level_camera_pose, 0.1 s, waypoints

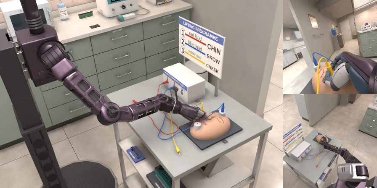R 223 853 1040, 80 48 36, 48 -15 -87, 1, tips 18 30 89, 15 49 91, 6 38 53, -9 36 46, -18 35 42. Base. Camera 938, -4 57 82, 100 8 0
R556713510580548536548485413001t500500500i500500500m500500500r500500500l500500500 B500500500

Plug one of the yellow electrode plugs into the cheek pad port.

R555716510579549536548486413000t499514492i504484489
